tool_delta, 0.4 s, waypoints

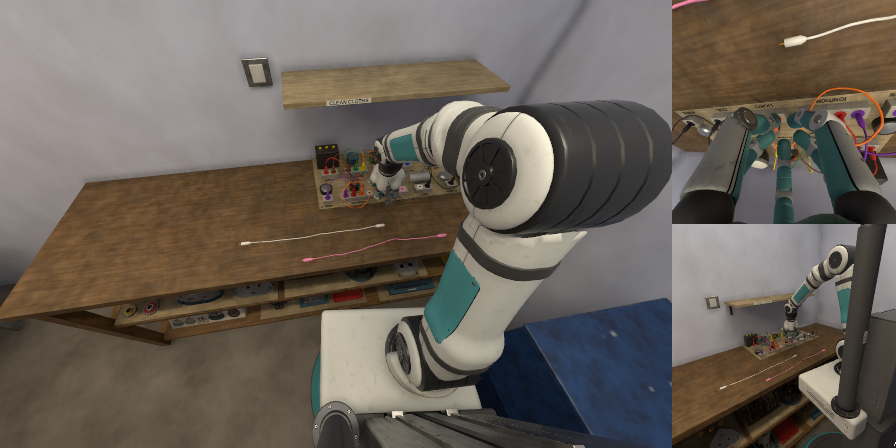R 178 583 567, 15 93 33, -56 -20 81, 24, tips 0 -20 147, 19 -6 147, 12 16 147, -11 16 147, -19 -6 147. Base. Camera 723, 0 81 58, 100 0 0

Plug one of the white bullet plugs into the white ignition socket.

R521480496503513449499t500500500i500500500m501500501r499500500l500500500 B500500500
